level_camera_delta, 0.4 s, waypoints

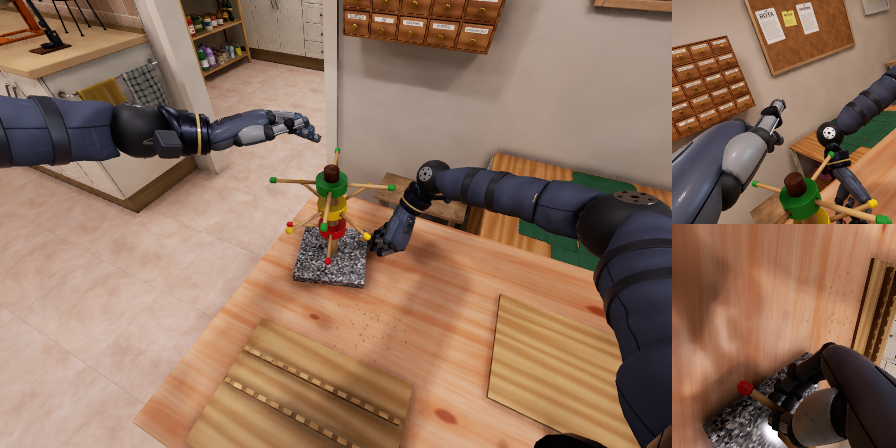R 99 579 482, -64 68 36, 3 49 -87, 3, tips 15 37 125, 24 56 126, 6 56 125, -10 42 56, -22 42 51. L -76 297 423, 62 78 5, -63 53 -57, 0, tips 56 -104 75, 21 -106 124, 4 -106 126, -12 -107 122, -32 -102 104. Base. Head -10 47. Camera 644, 0 73 68, 100 0 0

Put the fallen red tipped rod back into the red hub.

R483491529537505536497t502512495i498493498m500494497r499501500l500500500 L498481462525498503500t500500500i499500500m500500500r500500500l500499500 B500500500
